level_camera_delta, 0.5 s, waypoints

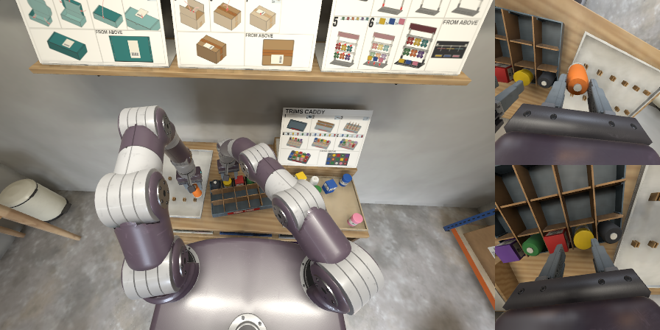R -87 823 495, -2 100 -1, -98 -2 -17, 50. L -237 777 412, 0 100 -2, -98 -1 -18, 42. Base. Camera 1755, 0 82 57, 100 0 0

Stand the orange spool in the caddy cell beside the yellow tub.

R653496522500500500500 L644519522500500501489 B500500500
